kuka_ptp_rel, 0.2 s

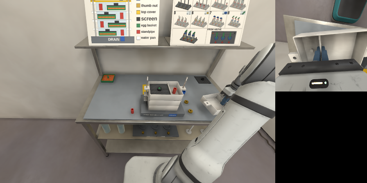R joints 45 23 97 0 61 121, 433 -375 88, 0 1 -100, -24 97 1, 4. Torso joints 386. Base. Head 1 43. Camera 7 151 572, 73 2 -68, 2 -100 0

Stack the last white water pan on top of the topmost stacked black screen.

PTP_REL {A1 -1.54, A2 -3.54, A3 -0.47, A4 -0.06, A5 4.10, A6 -9.55}
GRIP(0.3)
